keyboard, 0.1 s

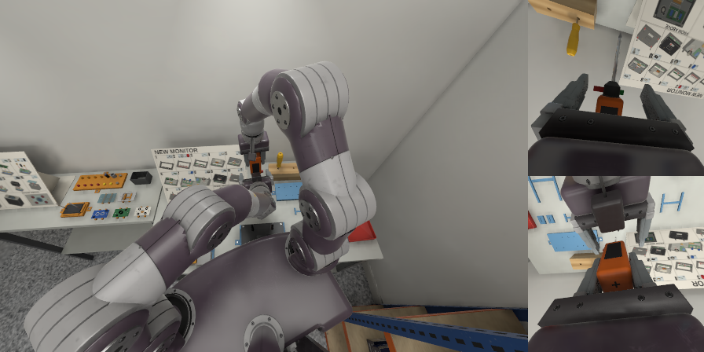R -34 560 433, 0 100 0, -98 0 -18, 46. L -38 638 421, -15 53 83, -98 0 -18, 94. Base. Camera 924, 0 84 55, 100 0 0

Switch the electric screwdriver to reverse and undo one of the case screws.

R> x10 L> a2 w2
